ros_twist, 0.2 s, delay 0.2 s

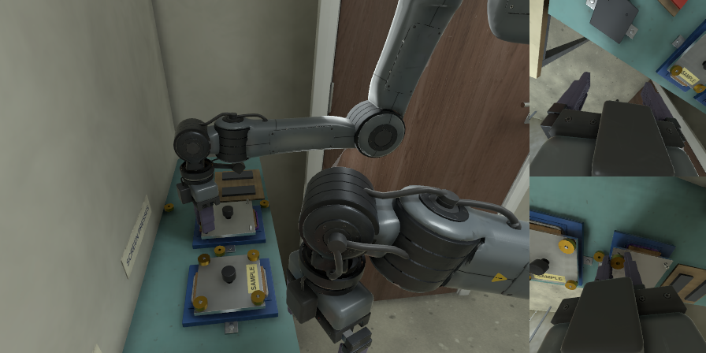R 434 -406 67, 0 1 -100, 5 -100 -1, 25. L 390 -42 129, 0 0 -100, 0 -100 0, 94. Base. Camera 557 123 517, -40 -75 -53, -88 47 -1

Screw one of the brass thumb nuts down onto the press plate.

right_twist: {linear: {x: -0.002, y: -0.004, z: -0.021}, angular: {x: 0.00, y: 0.00, z: 0.00}}
right_gripper: {position: 0.000}
left_twist: {linear: {x: 0.000, y: 0.000, z: 0.000}, angular: {x: 0.00, y: 0.00, z: 0.00}}
left_gripper: {position: 0.094}
cmd_vel: {linear: {x: 0.000, y: 0.000}, angular: {z: 0.00}}
